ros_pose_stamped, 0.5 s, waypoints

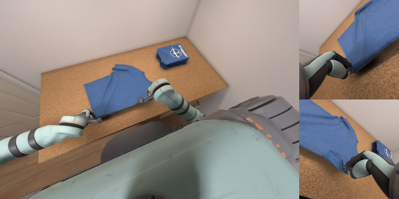R 307 -136 881, -18 12 -98, 95 -23 -20, 0, tips 13 44 100, 19 47 105, 7 49 106. L 323 193 841, -11 -2 -99, -98 -15 12, 0, tips 12 -42 101, 19 -45 105, 6 -42 103. Base. Camera 91 -24 1395, 38 -19 -91, -38 -92 3
right_pose: {position: {x: 0.3067, y: -0.1364, z: 0.8812}, orientation: {x: -0.785, y: -0.611, z: 0.034, w: 0.101}}
right_gripper: {position: 0.0000}
right_thumb: {thumb_x: 0.0131, thumb_y: 0.0438, thumb_z: 0.1000}
right_index: {index_x: 0.0193, index_y: 0.0469, index_z: 0.1048}
right_middle: {middle_x: 0.0073, middle_y: 0.0488, middle_z: 0.1061}
left_pose: {position: {x: 0.3234, y: 0.1933, z: 0.8407}, orientation: {x: 0.756, y: -0.652, z: -0.036, w: 0.045}}
left_gripper: {position: 0.0000}
left_thumb: {thumb_x: 0.0122, thumb_y: -0.0421, thumb_z: 0.1012}
left_index: {index_x: 0.0188, index_y: -0.0446, index_z: 0.1053}
left_middle: {middle_x: 0.0058, middle_y: -0.0419, middle_z: 0.1032}
base: {forward: 0.0000, left: 0.0000, turn_left: 0.000}

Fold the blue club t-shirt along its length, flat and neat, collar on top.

right_pose: {position: {x: 0.3421, y: -0.1293, z: 0.9112}, orientation: {x: -0.825, y: -0.560, z: 0.028, w: 0.072}}
right_thumb: {thumb_x: 0.0183, thumb_y: 0.0668, thumb_z: 0.0833}
right_index: {index_x: 0.0161, index_y: 0.0244, index_z: 0.0925}
right_middle: {middle_x: 0.0044, middle_y: 0.0344, middle_z: 0.0983}
left_pose: {position: {x: 0.3411, y: 0.1968, z: 0.8557}, orientation: {x: 0.755, y: -0.653, z: -0.040, w: 0.049}}
left_thumb: {thumb_x: 0.0181, thumb_y: -0.0683, thumb_z: 0.0835}
left_index: {index_x: 0.0156, index_y: -0.0204, index_z: 0.0911}
left_middle: {middle_x: 0.0046, middle_y: -0.0336, middle_z: 0.0984}
base: {forward: 0.0000, left: 0.0002, turn_left: 0.000}
